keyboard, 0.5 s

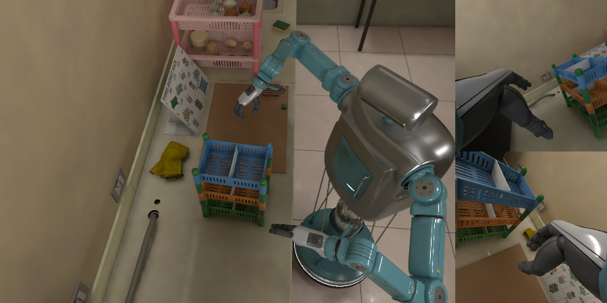R 16 1096 962, 0 100 0, -93 0 -37, 37, tips 15 21 124, 21 72 125, 4 73 125. L 127 1023 416, -34 84 41, 89 43 -14, 96, tips 16 13 123, 21 -104 125, 4 -107 125. Base. Camera 1418, -5 81 58, 100 6 0

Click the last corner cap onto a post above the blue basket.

R> d36 f50 w99 q1 x1
